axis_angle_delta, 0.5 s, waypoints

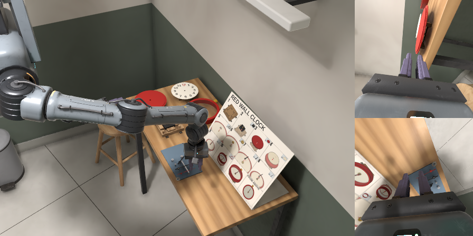R 610 -301 91, 0 0 -100, -97 26 0, 26. L 430 280 41, 99 16 0, 0 0 -100, 16. Base. Camera 194 -1209 1279, 26 69 -68, 94 -35 0

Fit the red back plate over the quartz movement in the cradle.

right position: 0.0 0.2 0.0; rotation: 0.36 0.76 0.53 0.1
left position: 0.0 0.1 0.0; rotation: 0.62 0.37 -0.70 0.1
base: 0.0 0.0 -4.8
